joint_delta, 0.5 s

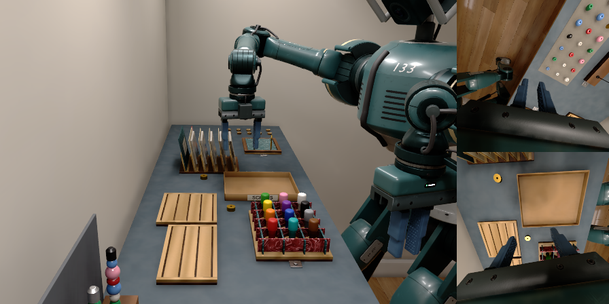R joints 108 46 -105 116 -79 84 -17, 400 -170 150, 0 0 -100, -100 9 0, 70. L joints 99 87 -90 126 95 -96 -50, 331 363 152, 1 0 -100, 100 1 1, 20. Torso joints 345. Base. Camera 738 783 466, -29 -90 -32, -95 30 2

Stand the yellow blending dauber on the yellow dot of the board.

done
